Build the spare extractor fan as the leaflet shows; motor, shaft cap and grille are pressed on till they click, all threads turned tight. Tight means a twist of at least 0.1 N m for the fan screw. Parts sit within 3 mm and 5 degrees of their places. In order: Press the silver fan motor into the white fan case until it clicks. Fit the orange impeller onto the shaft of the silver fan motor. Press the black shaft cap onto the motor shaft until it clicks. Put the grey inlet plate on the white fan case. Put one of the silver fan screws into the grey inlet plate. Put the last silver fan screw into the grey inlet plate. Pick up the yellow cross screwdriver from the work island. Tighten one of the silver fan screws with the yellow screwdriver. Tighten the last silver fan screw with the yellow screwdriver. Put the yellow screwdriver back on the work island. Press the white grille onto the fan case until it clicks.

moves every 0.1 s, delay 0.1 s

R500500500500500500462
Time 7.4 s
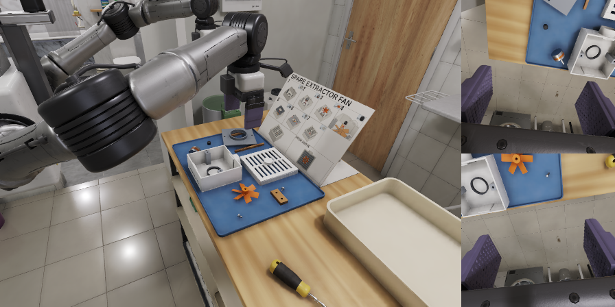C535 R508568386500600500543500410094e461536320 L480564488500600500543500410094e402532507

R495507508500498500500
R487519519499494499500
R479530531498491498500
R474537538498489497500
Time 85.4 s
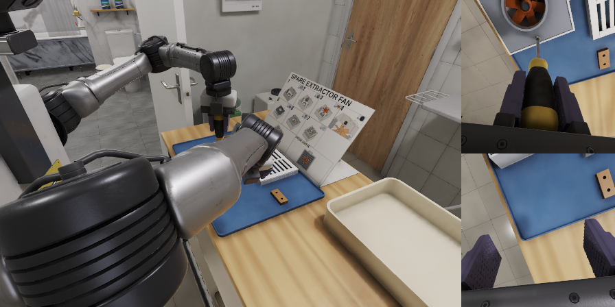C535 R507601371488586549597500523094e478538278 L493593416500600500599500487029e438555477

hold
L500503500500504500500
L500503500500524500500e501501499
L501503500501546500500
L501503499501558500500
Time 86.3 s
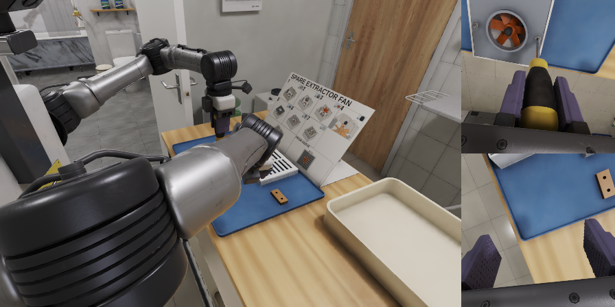C535 R507601371488586549597500523094e478538278 L493593416500600500535500406029e439557477

L500503499500561500500e502506500
L500503499500561500500
L500503500500561500500
L500503499500561499500e501505500
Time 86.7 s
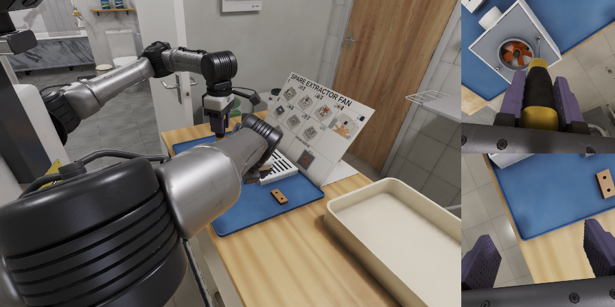C535 R507601371488586549597500523094e478538278 L493593416500600500451500413029e440559477

L499503499500561499500
L499503499500561499500
L499503500500561500500
L500503500500561500500e501504500
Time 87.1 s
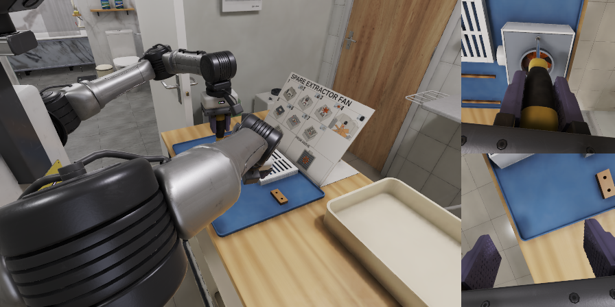C535 R507601371488586549597500523094e478538278 L493593416500600500402500481029e440561477

L499503500500561500500
L499503500500561499500
L499503500500561499500
L499503500500562500500e501505500
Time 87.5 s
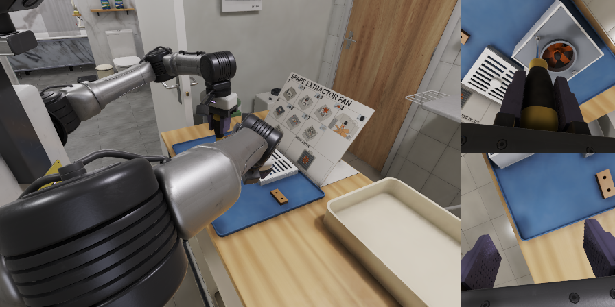C535 R507601371488586549597500523094e478538278 L493593416500600500422500562029e441563477

L500503500500561500500
L500503500500561500500
L499502500500557500500e501506500
L499499500500537500500
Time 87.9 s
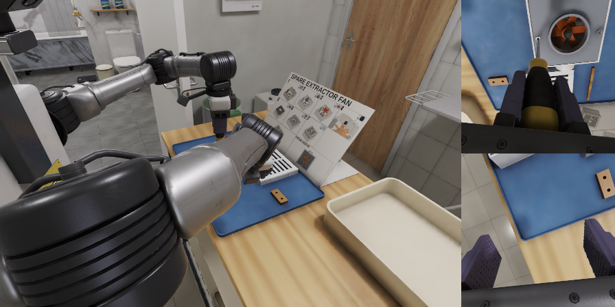C535 R507601371488586549597500523094e478538278 L493593416500600500497500600029e441566477

L499495500500511500500
L500494500500479500500
L501496499500455500500e499493500
L501499499500443500500e499493500
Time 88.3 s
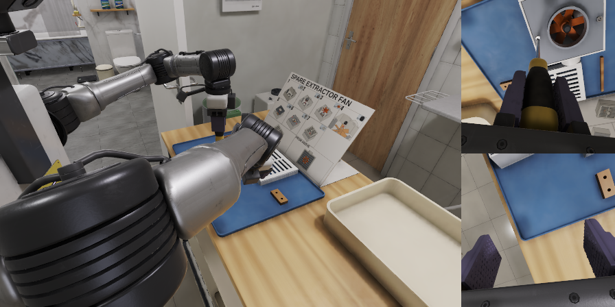C535 R507601371488586549597500523094e478538278 L493592416500600500496500600029e441566477

L500500499500440500500
L500500500500440500500e499496500
L501500500500440500500
L501499500500441500500e498492500
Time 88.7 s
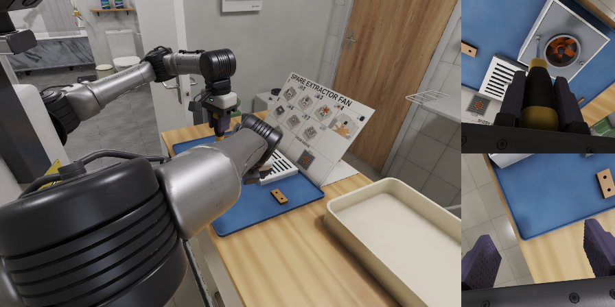C535 R507601371488586549597500523094e478538278 L493592416500600500422500562029e441563477

L501499500499441500500
L501500500500440500500
L501500500500440500500
L501500500500440500500e498493500
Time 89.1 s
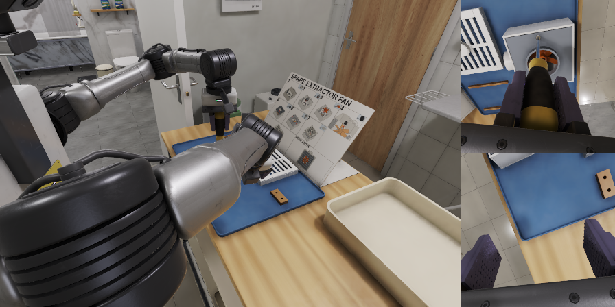C535 R507601371488586549597500523094e478538278 L493592415500600500402500481029e441561476

L501500501500440500500
L500499501500440500500
L500500501499440500500e497494501
L500500501499440500500
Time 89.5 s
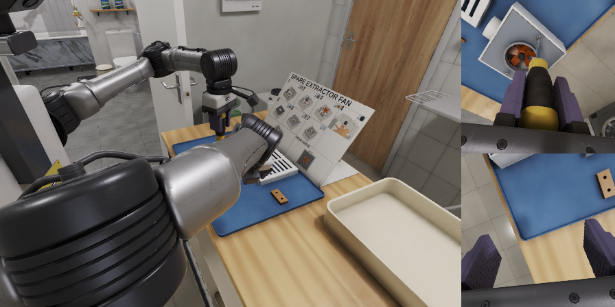C535 R507601371488586549597500523094e478538278 L493592416500600500452500413029e440559476

L500500501500440500500
L500500501500440500500e498494500
L500499500500440500500
L499499500500440500500
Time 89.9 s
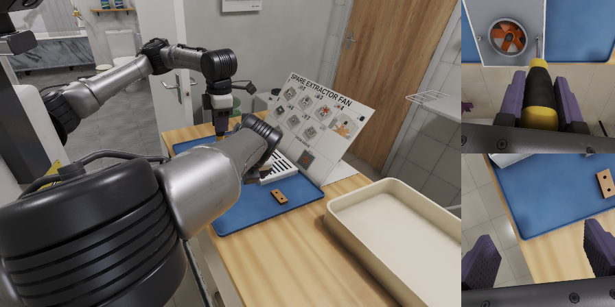C535 R507601371488586549597500523094e478538278 L493592416500600500536500407029e439556476

L499500500500440500500e497492500
L499500500499440500500
L499500501499445500500
L500504501500465500500
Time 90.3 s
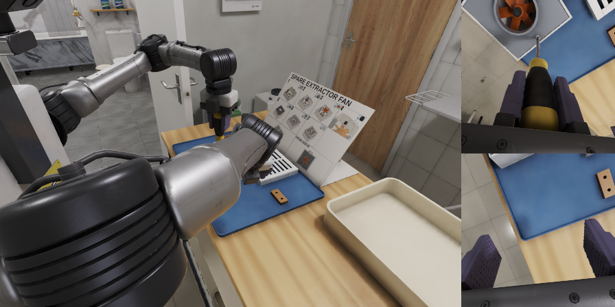C535 R507601371488586549597500523094e478538278 L493592416500600500594500466029e438553476

L500507500500486500500
L500507499
L500503500
hold
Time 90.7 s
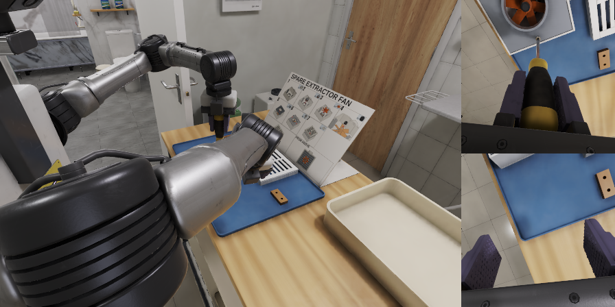C535 R507601371488586549597500523094e478538278 L493593416500600500599500488029e438554477

hold
L500503500500524500500
L500503500500548500500e501503500
L501503500500560500500
L501503500500561500500
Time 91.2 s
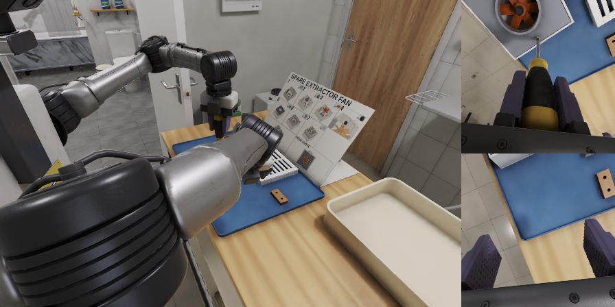C535 R507601371488586549597500523094e478538278 L493593416500600500590500456029e438554477

L500503500500561499500
L500503499500561499500e501506501
L500503499501561499500
L501503499501561500500
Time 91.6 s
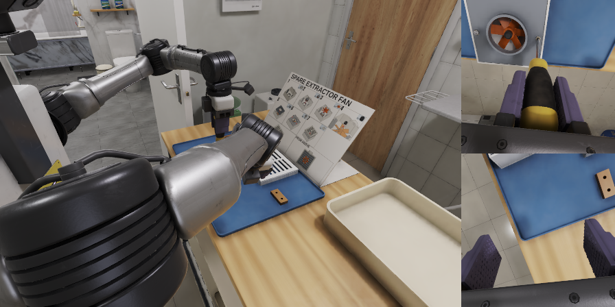C535 R507601371488586549597500523094e478538278 L493593416500600499525500403029e439557477

L500503500500561500500e502506500
L500503500500561500500
L499503500500561499500
L499503499501561499500e501505500
